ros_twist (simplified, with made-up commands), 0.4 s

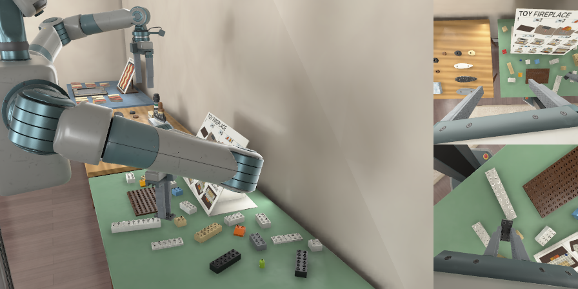R 401 -1 66, 0 0 -100, 78 62 0, 24. L 524 462 406, 0 0 -100, 0 -100 0, 128. Base. Camera 19 -995 675, 47 81 -34, 86 -50 0

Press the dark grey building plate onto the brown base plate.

right_twist: {linear: {x: 0.000, y: 0.193, z: 0.003}, angular: {x: 0.01, y: 0.00, z: -0.74}}
right_gripper: {position: 0.000}
left_twist: {linear: {x: 0.000, y: 0.000, z: 0.000}, angular: {x: 0.00, y: 0.00, z: 0.00}}
left_gripper: {position: 0.128}
cmd_vel: {linear: {x: 0.000, y: 0.000}, angular: {z: 0.000}}
